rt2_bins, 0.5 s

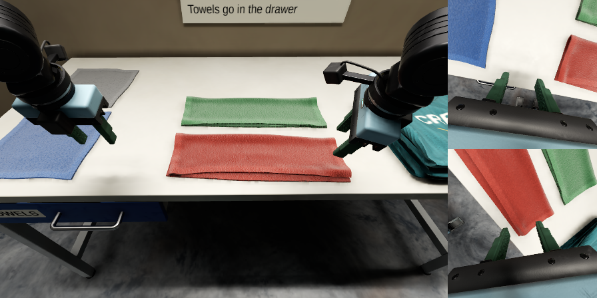R 529 -237 930, 34 1 -94, 89 -33 32, 50. L 534 257 930, 26 0 -97, 0 -100 0, 50. Base. Head 0 46. Camera 222 0 1218, 70 0 -72, 0 -100 0

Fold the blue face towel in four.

0 128 128 128 128 128 128 139 128 128 128 128 128 128 140 140 186 128 128 128
